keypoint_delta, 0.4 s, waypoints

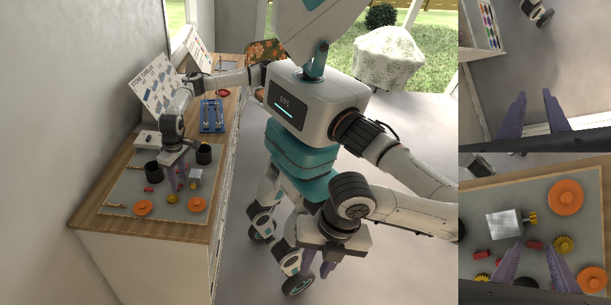R -174 703 667, 0 100 0, -41 0 -91, 46. L 205 573 274, 0 100 0, 99 0 -16, 32. Base. Camera 750, 1 64 77, 100 -2 0

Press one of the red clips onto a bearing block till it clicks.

R499523500 L500500500 B500500500
